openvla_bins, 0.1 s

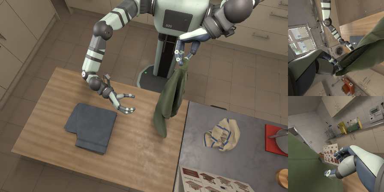R -54 33 827, 98 4 21, 4 93 -38, 50, tips 13 8 105, 17 71 106, 3 70 105, -11 71 102. L 124 -110 560, -26 90 35, 84 39 -37, 0, tips 16 -35 105, 19 -44 106, 4 -37 105, -10 -38 102. Base. Camera 1142, 3 -38 -93

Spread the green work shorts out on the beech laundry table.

128 128 128 128 128 128 159 128 128 128 128 128 128 128 128 128 128 128 128 128 130 127 135 119 121 0 128 128 128 128 128 128 128 128 128 128 128 128 128 128 128
